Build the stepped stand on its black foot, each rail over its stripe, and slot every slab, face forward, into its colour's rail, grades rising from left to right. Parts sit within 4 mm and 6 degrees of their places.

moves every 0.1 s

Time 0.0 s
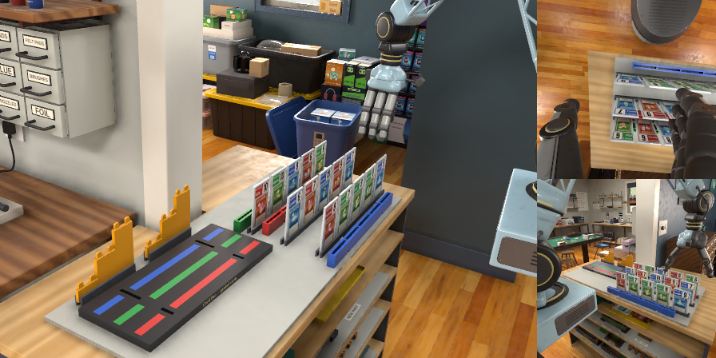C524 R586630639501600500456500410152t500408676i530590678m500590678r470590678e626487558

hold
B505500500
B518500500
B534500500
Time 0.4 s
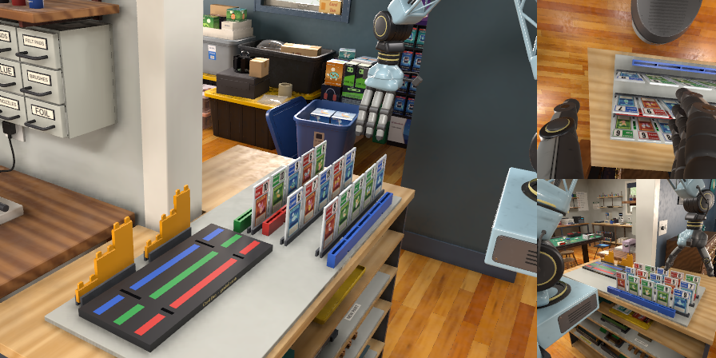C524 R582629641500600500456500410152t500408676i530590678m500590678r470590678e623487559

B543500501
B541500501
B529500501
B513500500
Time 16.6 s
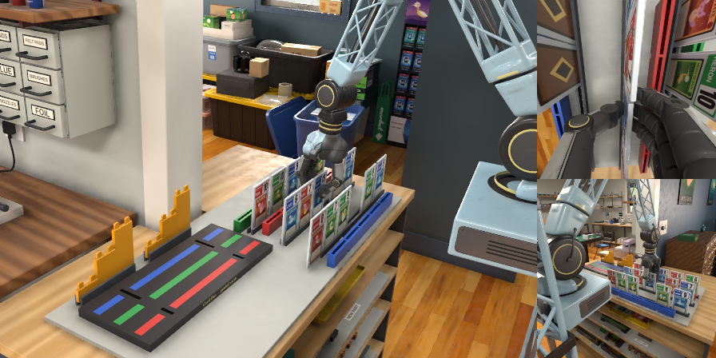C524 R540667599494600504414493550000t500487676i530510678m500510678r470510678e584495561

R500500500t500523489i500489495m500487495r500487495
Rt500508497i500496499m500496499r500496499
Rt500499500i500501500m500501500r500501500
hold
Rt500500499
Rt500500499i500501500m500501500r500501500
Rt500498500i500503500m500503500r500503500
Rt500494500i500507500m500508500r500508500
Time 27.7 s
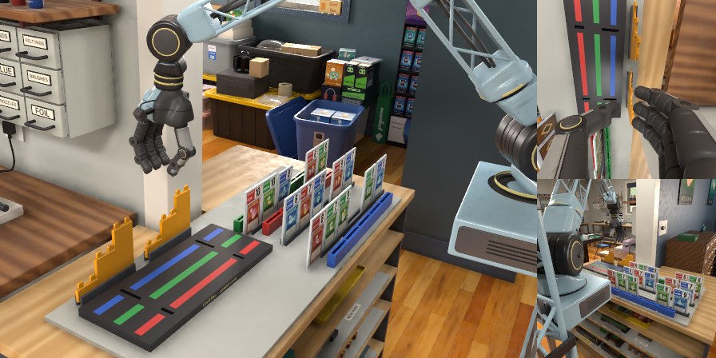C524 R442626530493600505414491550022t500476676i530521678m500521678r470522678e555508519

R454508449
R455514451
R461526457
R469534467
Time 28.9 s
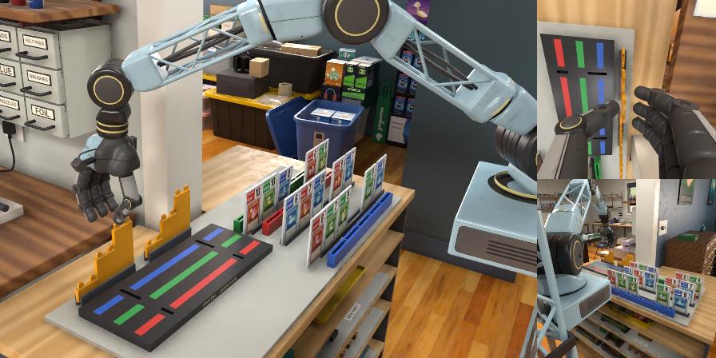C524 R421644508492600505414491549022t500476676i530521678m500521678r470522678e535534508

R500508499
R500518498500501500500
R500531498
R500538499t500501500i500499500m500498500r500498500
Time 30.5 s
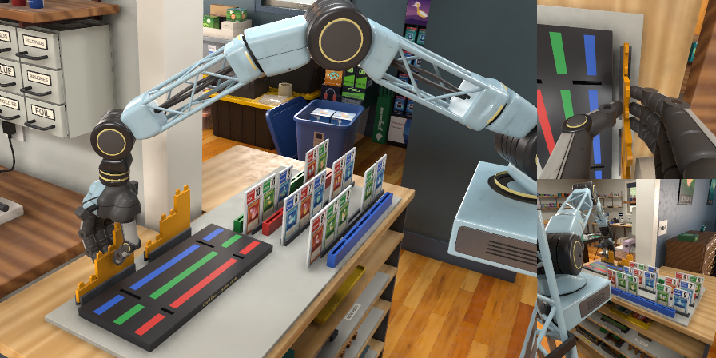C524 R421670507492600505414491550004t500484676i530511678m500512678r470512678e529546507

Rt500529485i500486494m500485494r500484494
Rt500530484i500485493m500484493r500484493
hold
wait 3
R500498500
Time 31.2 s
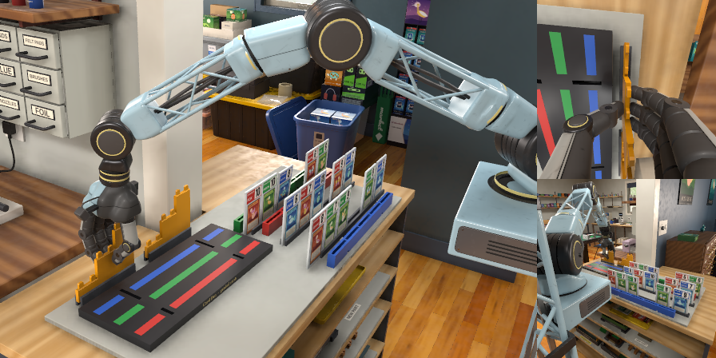C524 R421670507492600505414491550002t500486675i530511678m500511678r470511678e529546507

hold
hold
hold
R501489500
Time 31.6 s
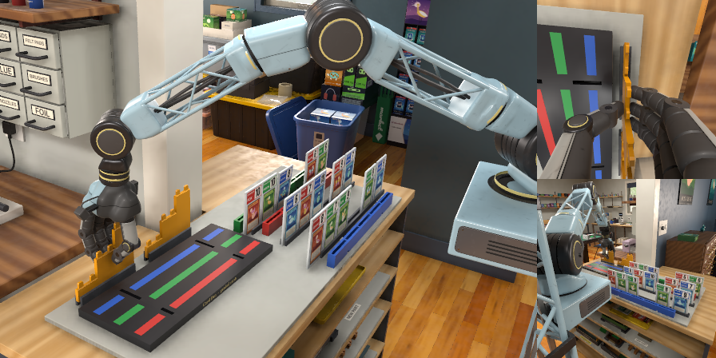C524 R421669507492600505414491550002t500486675i530511678m500511678r470511678e529546507

R501477500
R502462499500499500500
R504453497500495500500
R508455493500481500500
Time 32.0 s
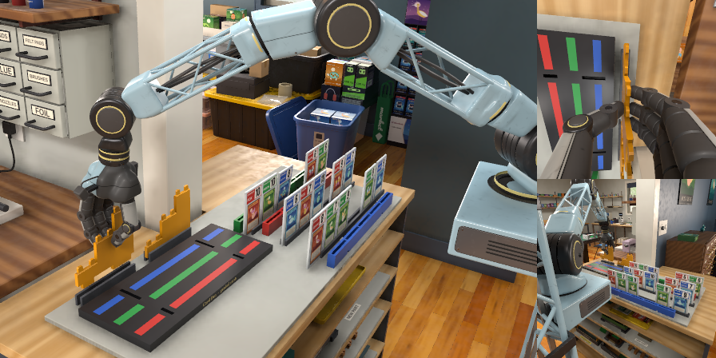C524 R421656506491600505413490548001t500486675i530511678m500511678r470511678e533538508

R512463490500465500500
R516474486500456499500
R519481482500453499500
R521489478500452499500
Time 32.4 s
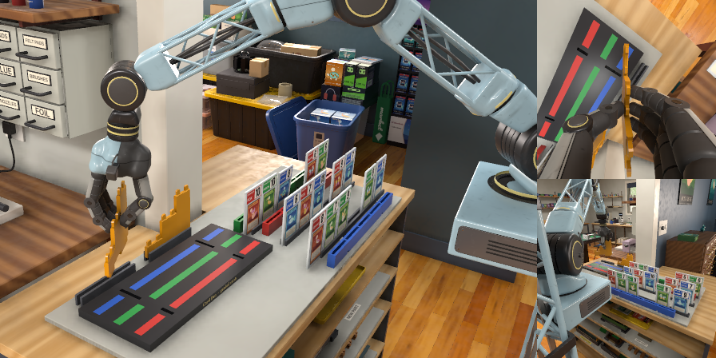C524 R426644501491600500400491500001t500486675i530511678m500511678r470511678e539527514

R522497478500452500500e508488512
R521507480500452500500
R519516481500453500500
R514527486500463499500
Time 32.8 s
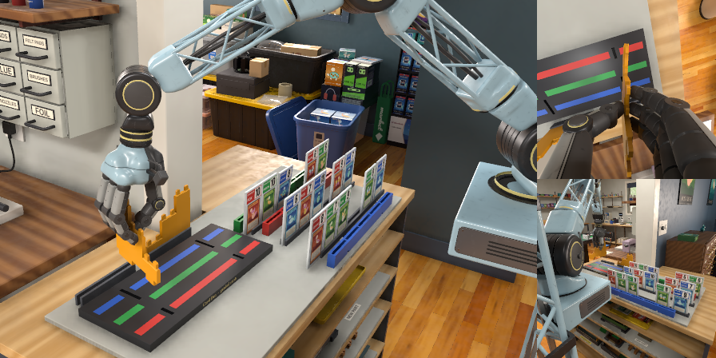C524 R436646491493600494430491429001t500486675i530511678m500511678r470511678e542523519

R509536490500475499500
R505534494500487500500
R503526498
R501515500
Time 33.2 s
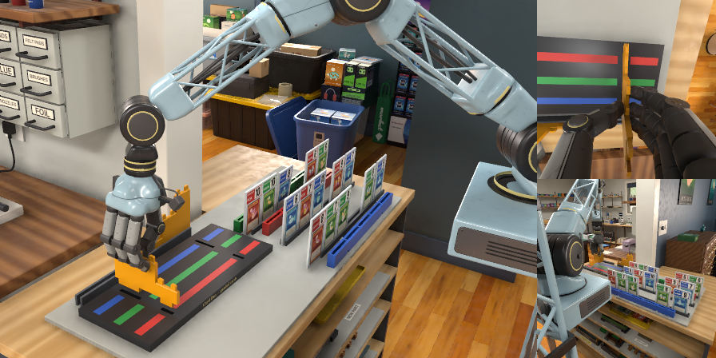C524 R439659488495600493449491414001t500486675i530511678m500511678r470511678e538529521

R500509500
hold
R501501501
R500500501
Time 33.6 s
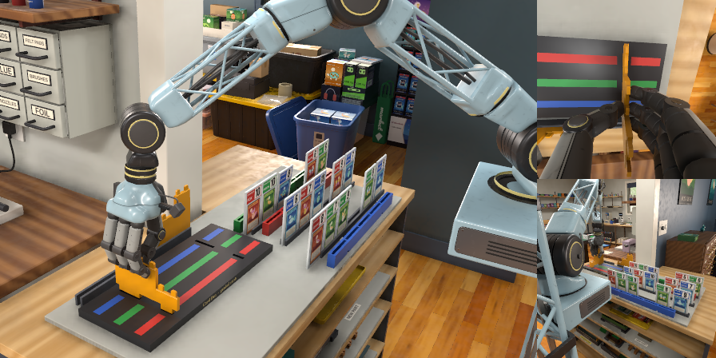C524 R439662488495600493448491415001t500486675i530511678m500511678r470511678e537531521

hold
hold
hold
hold
R500497501
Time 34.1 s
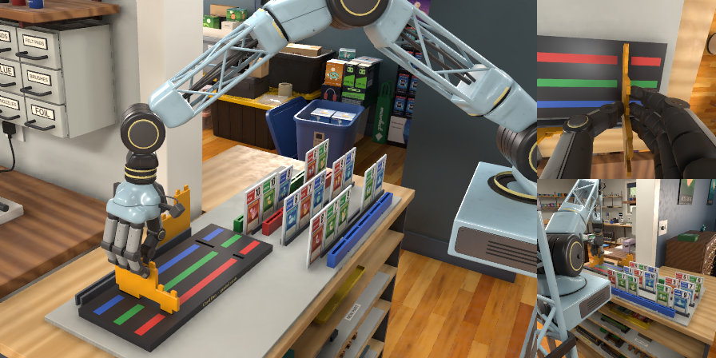C524 R439662488495600493448491415001t500486675i530511678m500511678r470511678e537531521

R499495501
R498494501499500499500
R499498501
R500502501
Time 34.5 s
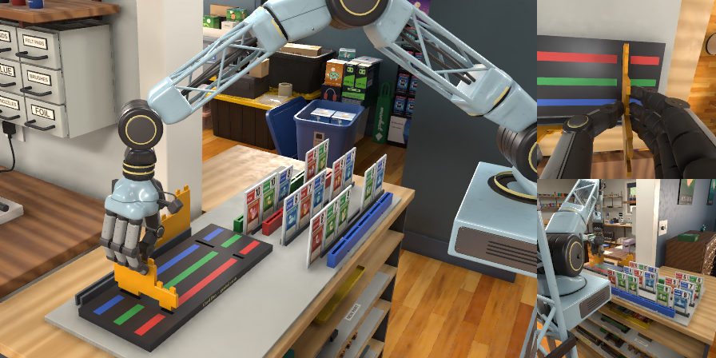C524 R438661488496600492448491415001t500486675i530511678m500511678r470511678e537531522

R501504500
R500504500t500528485i500484492r500484493
R500505500
R500505500
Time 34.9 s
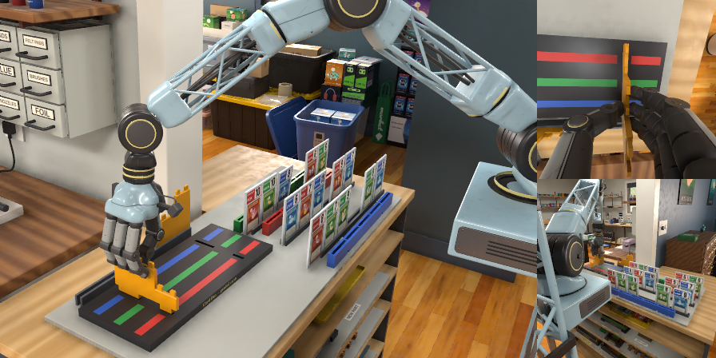C524 R438663488496600492448491415001t500486675i530511678m500511678r470511678e536532522

R501504500
R500504500
R500504500
R500504500
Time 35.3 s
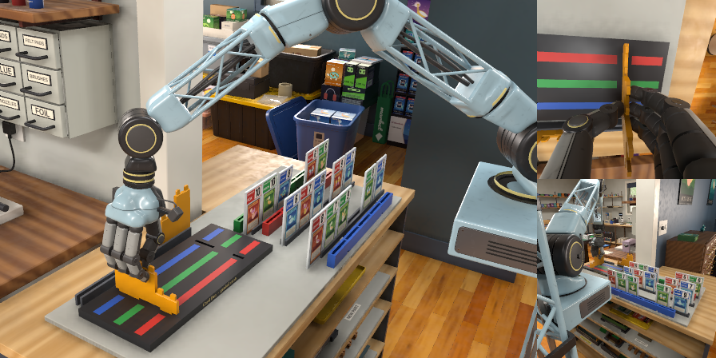C524 R438665488496600492448491415001t500486675i530511678m500511678r470511678e535533521

hold
hold
hold
R500500501t500514494i500492497m500492497r500492497
Rt500501500i500499500m500499500r500499500
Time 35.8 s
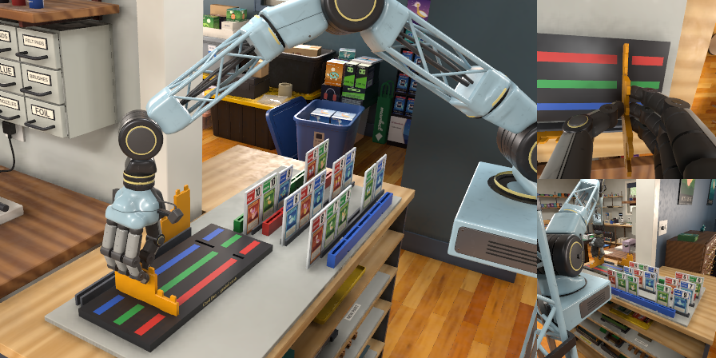C524 R438666488496600492448491415002t500486675i530511678m500511678r470512678e535533521

Rt500499500i500501500m500501500r500501500
R500499500
Rt500500499i500501499m500501499r500501499
Rt500500499
Rt500496500i500505500m500505500r500505500
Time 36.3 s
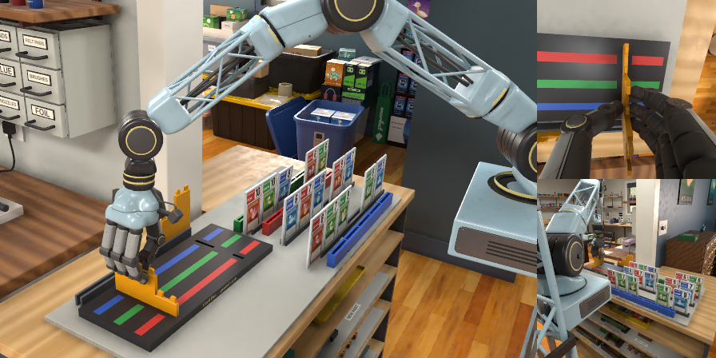C524 R438666488496600492448491415007t500483675i530513678m500514678r470514678e535534521

Rt500494500i500506500m500506500r500506500
Rr500504500
Rt500498500m500502500r500502500
hold
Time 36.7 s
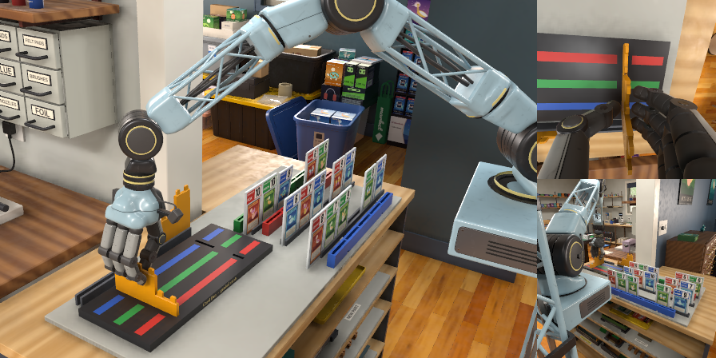C524 R438665488496600492448491415017t500478676i530519678m500519678r470519678e535533521

hold
hold
hold
R501489500t500498500i500503500m500503500r500503500
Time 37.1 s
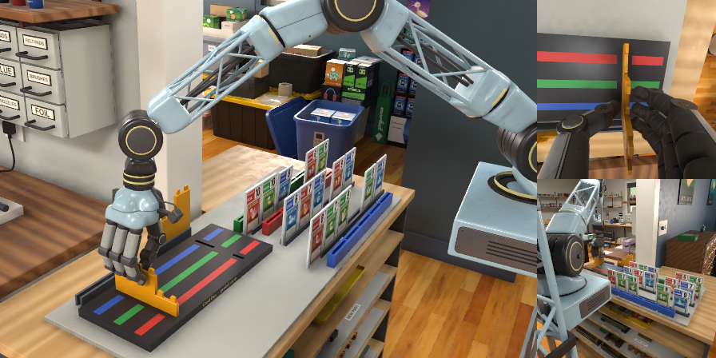C524 R438665488496600492448491415017t500479676i530519678m500519678r470519678e535533521

R501476500
R501459500
R501448502
R504439507500501500500t500499500
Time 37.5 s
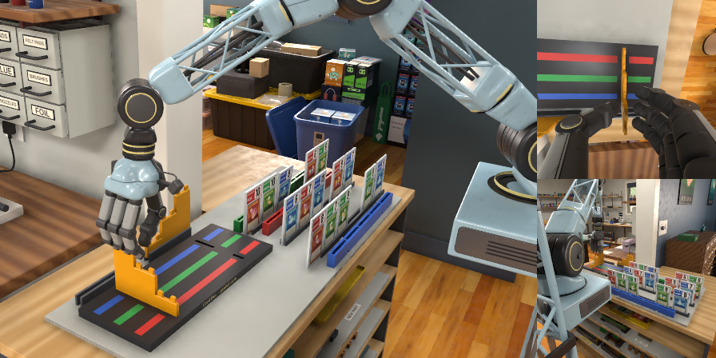C524 R438647489496600492448491415021t500477676i530522678m500522678r470522678e540526522

R510439515500505500500
R519449531499519500500
R526463545499534501500
R528479555498544501500
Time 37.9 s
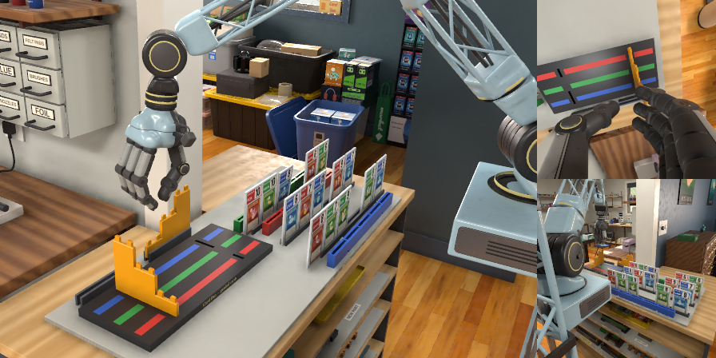C524 R447628503491599493423489438022t500476676i530522678m500522678r470522678e554509525

R524490559498548502500
R515501562499549502500
R506507562500549502500
R497512562500549502500
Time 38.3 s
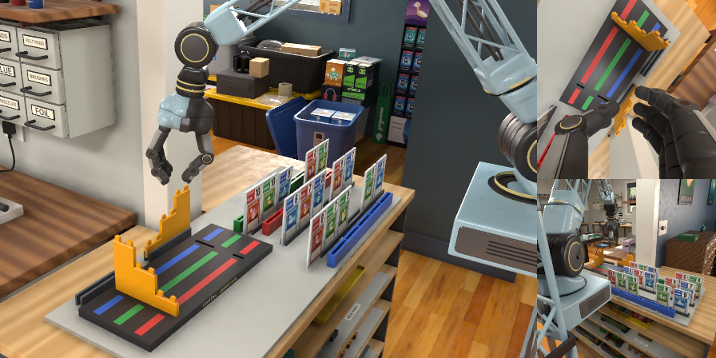C524 R453628529485599500401485505022t500476676i530522678m500522678r470522678e564501526

R490517561501547502500
R486525556501536502500
R485532545501523502500
R490531528501511501500
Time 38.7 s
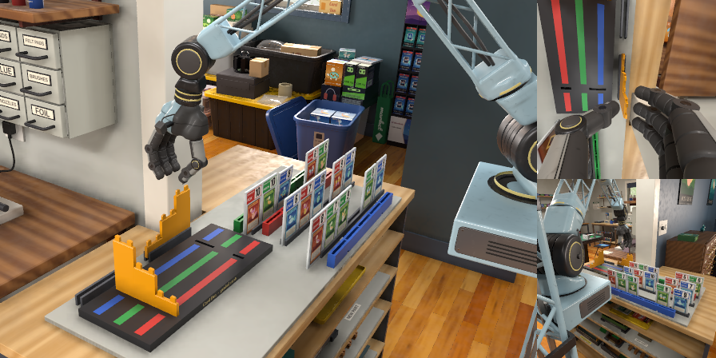C524 R448639551484598508414482549022t500476676i530522678m500522678r470522678e557507526

R495525512501504500500
R499515501
R500508499
hold
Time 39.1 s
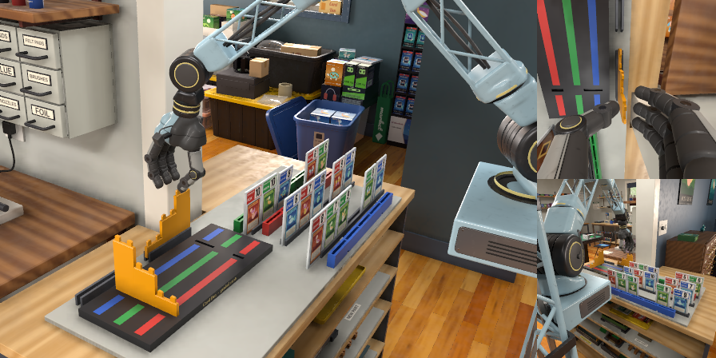C524 R448645552485598509415482550022t500476676i530522678m500522678r470522678e553511527

hold
hold
R499508500
R498519501500499500500
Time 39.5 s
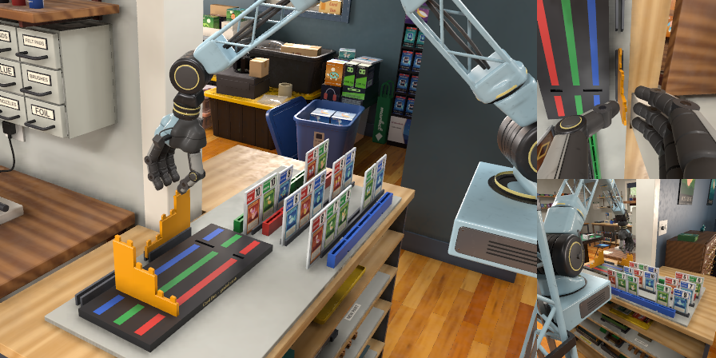C524 R448647552485598509415482550022t500476676i530522678m500522678r470522678e552511527

R498531501
R500537500t500501500i500499500m500499500r500498500
R501540499t500504500i500496500m500496500r500496500
R500538500t500507498i500497499m500497499r500497499
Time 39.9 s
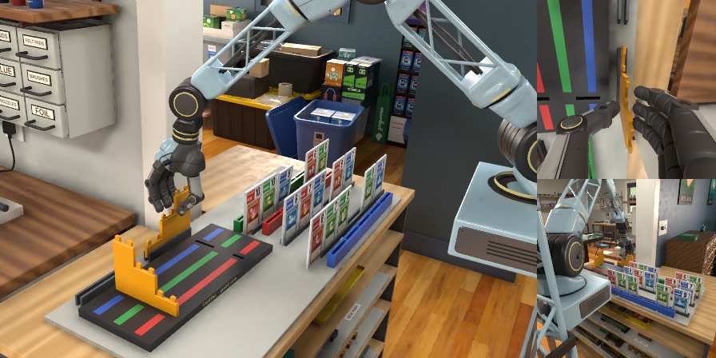C524 R447663552485598509415483549018t500478676i530520678m500520678r470519678e546518528

R500529500t500501500i500500501m500500501r500499500
R500519500t500502500i500498500m500498500r500497500
R500509500t500503501i500496501m500496501r500496501
Ri500495500m500495500
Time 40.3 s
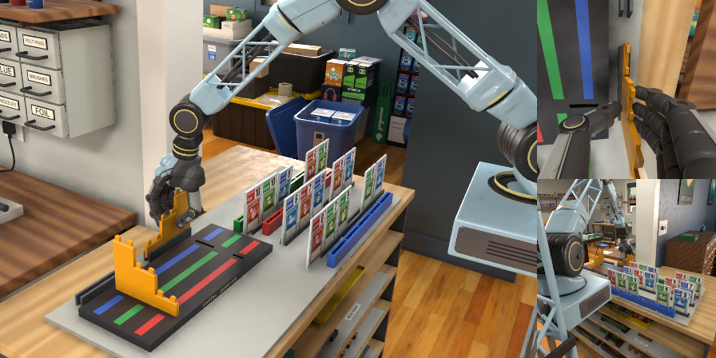C524 R447670552485598509415482549012t500482676i530517678m500517678r470516678e542523528

Rt500504500i500495500m500495500r500495500
Rt500505500i500494500m500494500r500494500
Ri500495500m500495500r500494500
Rt500499500i500494500m500498500r500499500
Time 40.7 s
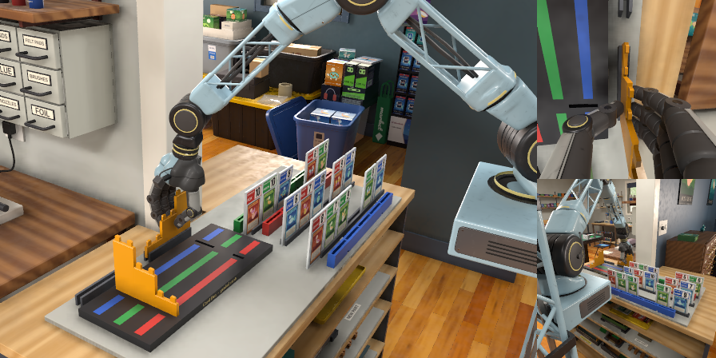C524 R447670553485598509415482549005t500484676i530512679m500512679r470512679e542523528

R501500500t500510495i500495497m500495497r500494497
Rt500522489i500490495m500489495r500488494
Rt500531483i500486493m500485493r500484492
Rt500529484
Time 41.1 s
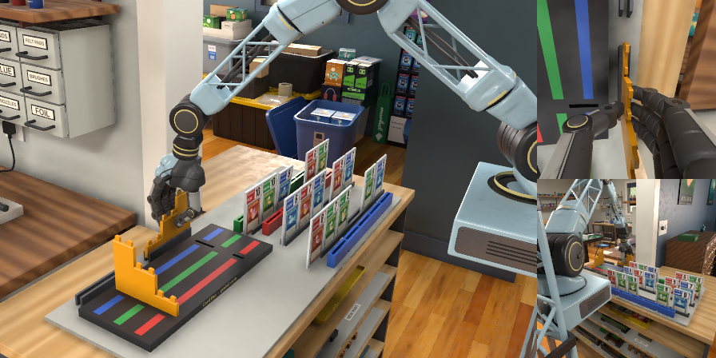C524 R447670553485598509415482549002t500486675i530511678m500511678r470511678e542523528

Rr500484493
Ri500485493
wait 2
R500489500
R501477500
R503462499500499501500
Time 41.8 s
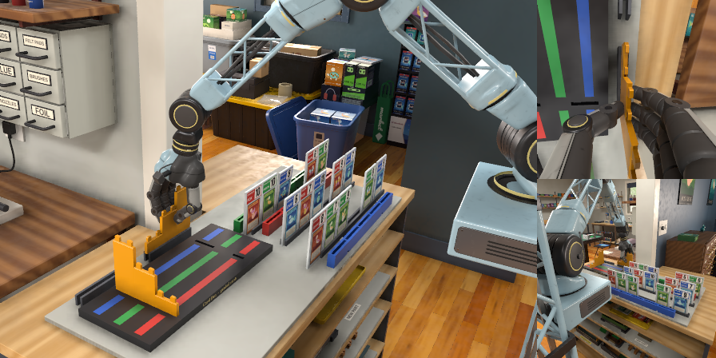C524 R447667553485598509415482549002t500486675i530511678m500511678r470511678e544521528

R505454498500495500500
R510455497500481500500
R515464497500466499500
R520474496500458499500
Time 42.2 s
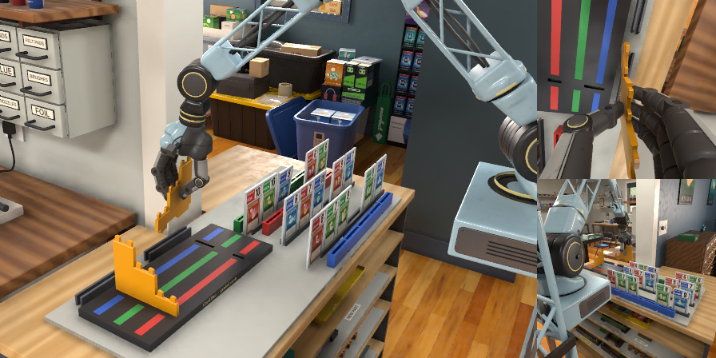C524 R451648551482598505405482525002t500486675i530511678m500511678r470511678e555509533

R523482494500456499500
R526490492500455499500
R527496492500455499500
R527504492500455498500
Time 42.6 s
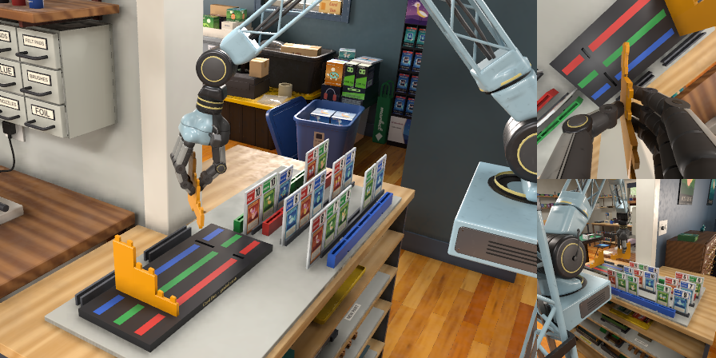C524 R460643548483599495406483470002t500486675i530511678m500511678r470511678e565503547

R525512492501455498500
R521523493500460499500
R516534494500470499500
R510536497500481499500
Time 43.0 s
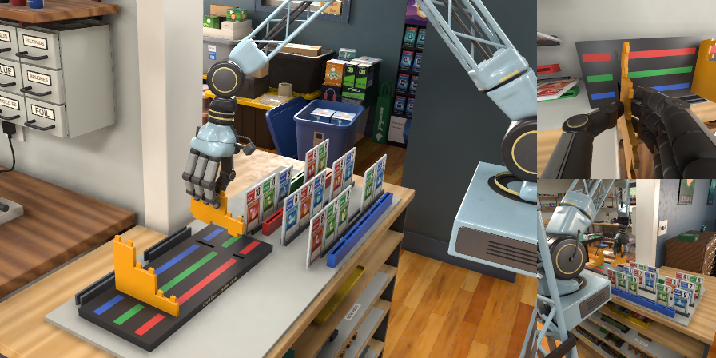C524 R470652544491599488443485419002t500486675i530511678m500511678r470511678e565507558

R505530498
R502520499
R501512500
R500506500
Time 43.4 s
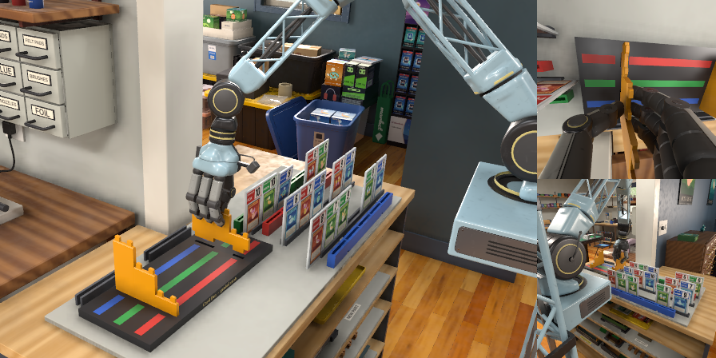C524 R472662543492599487449485415002t500486675i530511678m500511678r470511678e560512560

hold
R500501500
hold
hold
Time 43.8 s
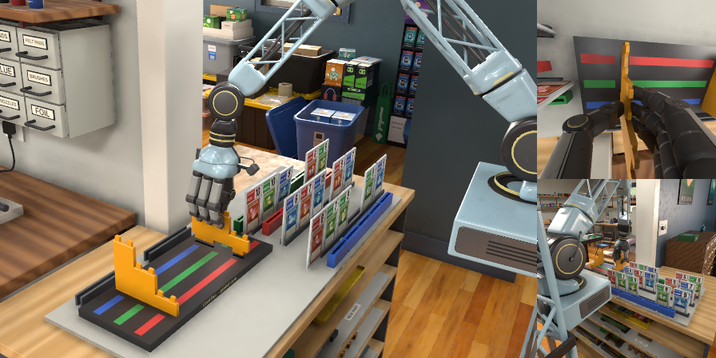C524 R472663543492599487449485415002t500486675i530511678m500511678r470511678e560513560

hold
hold
R500501500500499500500
R499503500
R499505500
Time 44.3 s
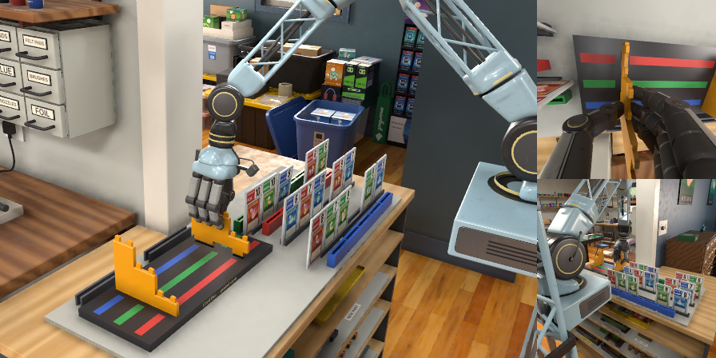C524 R471664543492599487450485415002t500486675i530511678m500511678r470511678e559513560

R499505500500500499500
R500505500
R500505500
R501505500
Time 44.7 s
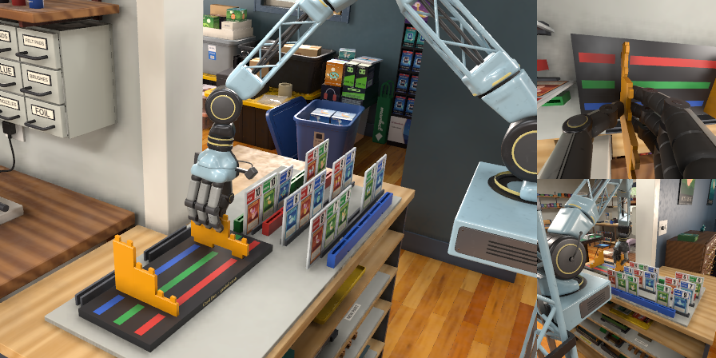C524 R471665543493599487450485415001t500486675i530511678m500511677r470511678e558514561

R500499500
hold
hold
hold
hold
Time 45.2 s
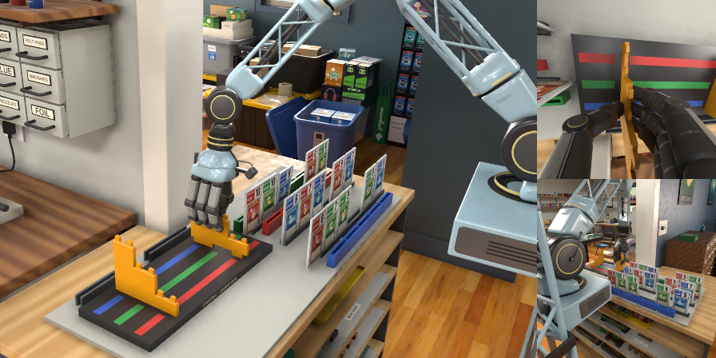C524 R471665543493599487450485415001t500486675i530511678m500511677r470511678e558514561

hold
R501497500
R501496500
R501495500
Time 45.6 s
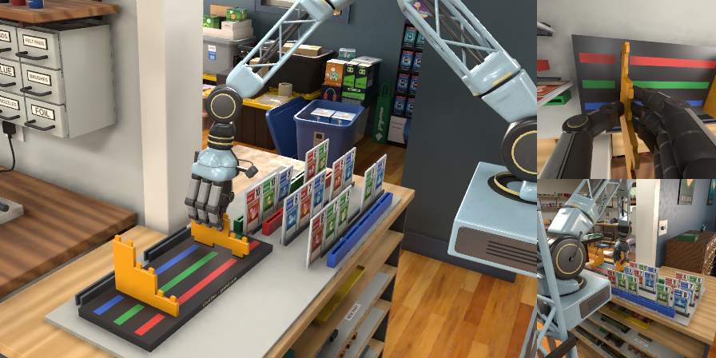C524 R471664543493599487450485415001t500486675i530511677m500511677r470511678e559514560

R500496500
R500496500
hold
hold
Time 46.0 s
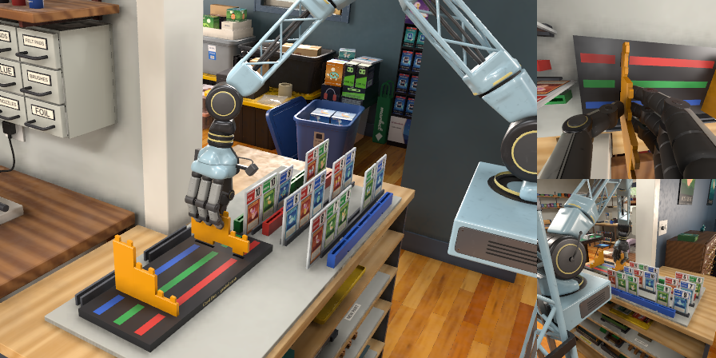C524 R471663543493599487450485415001t500486675i530511678m500511677r470511678e559513560

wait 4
R500500501
R500501501
R501503501
R501504500
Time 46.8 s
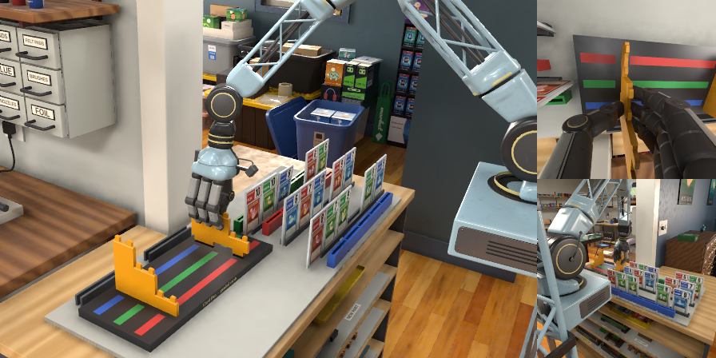C524 R471664544493599487450485415001t500486675i530511677m500511677r470511678e559514561

R500505500500500501500
R500505500
R501505500
R500505500
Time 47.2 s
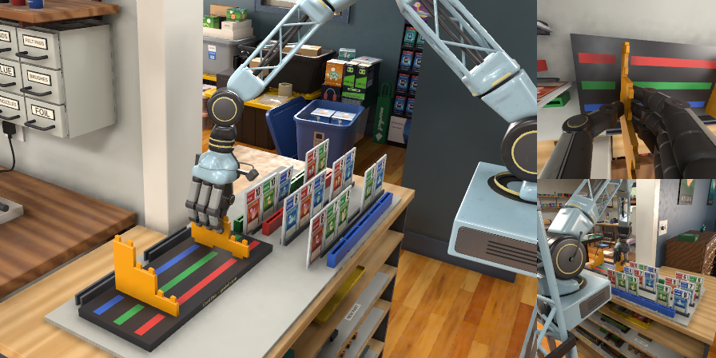C524 R471667543493599487450485415001t500486675i530511678m500511677r470511678e558515561

R500505500
R500505500
R500504500
hold
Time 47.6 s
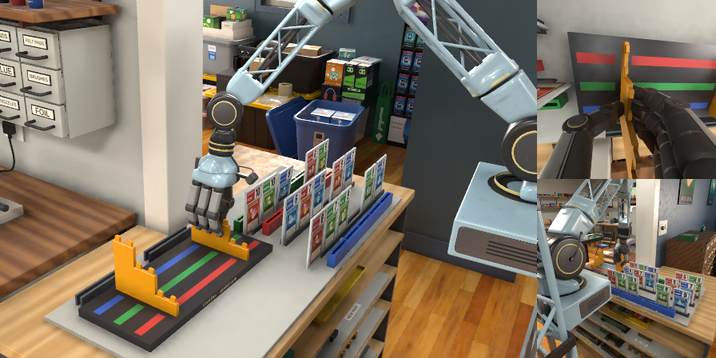C524 R471668543492599487450485415001t500486675i530511677m500511677r470511678e557516561

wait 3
Rt500521490i500488496m500489496r500488495
Rt500507497i500496498m500496498r500496498
R500501500t500499500i500501500m500501500r500501500
hold
hold
Rt500499500i500501500m500501500r500501500
Rt500497500i500503500m500503500r500503500
Rt500496500i500505500m500505500r500505500
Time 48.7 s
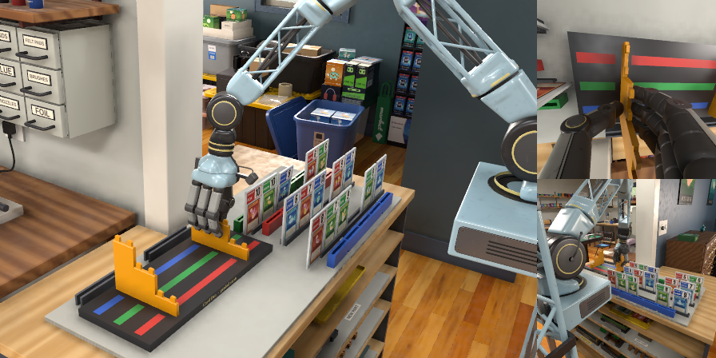C524 R471669543492599487450485415007t500483675i530514678m500514678r470514678e557516561

Rt500496500i500503500m500503500r500503500
Rt500498500i500503500m500503500r500503500
Rr500502500
Rt500499500
Ri500501500m500501500
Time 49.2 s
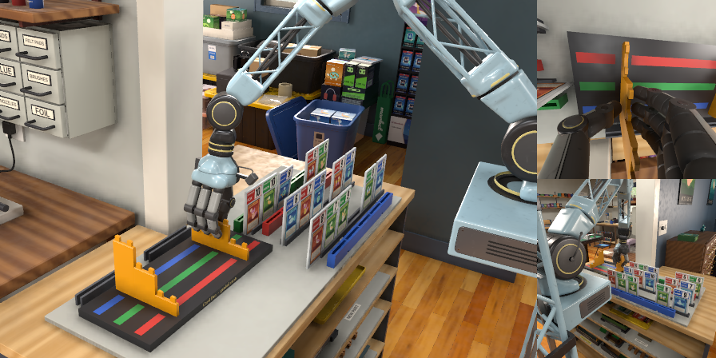C524 R471669543492599487450485415015t500480675i530518678m500518678r470518678e557516561

hold
Rt500499501
R501498500t500498501i500502500m500502500r500502500
R501488500t500494500i500506500m500506500r500506500
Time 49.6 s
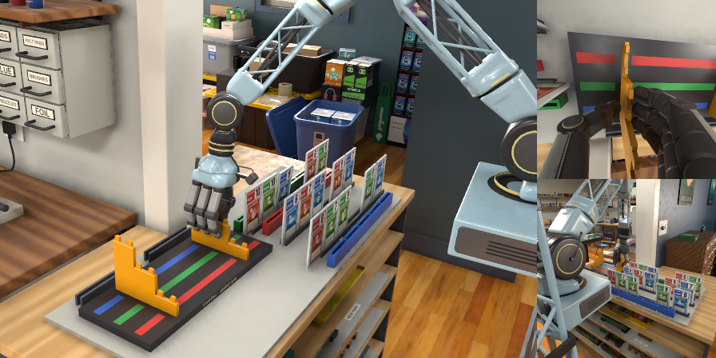C524 R471668543493599487450485415018t500478676i530520678m500520678r470519678e557516561

R500476500t500493500i500508500m500508500r500508500
R500458500i500506500m500506500
R501445501
R505436505
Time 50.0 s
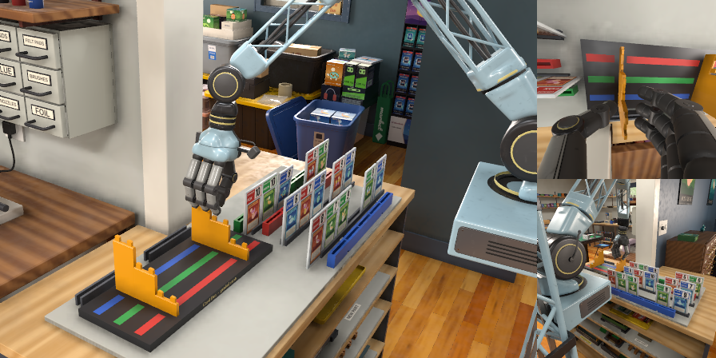C524 R472649544492599487450485415031t500472676i530526678m500526678r470527678e565508559

R510436513500501499500
R520445525500508499500
R529458538501517498500
R537473548501527498500
